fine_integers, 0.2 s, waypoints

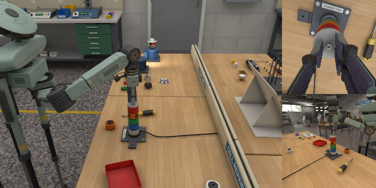R 715 -79 219, 0 0 -100, -26 97 0, 19. Base. Camera 838 -1132 848, -7 87 -49, 100 7 -2
71485,-7911,21927,-4059,31140,-16,1941,0,0,0

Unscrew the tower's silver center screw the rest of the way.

71491,-7929,21930,3051,31255,-21,1945,10,-6,-1
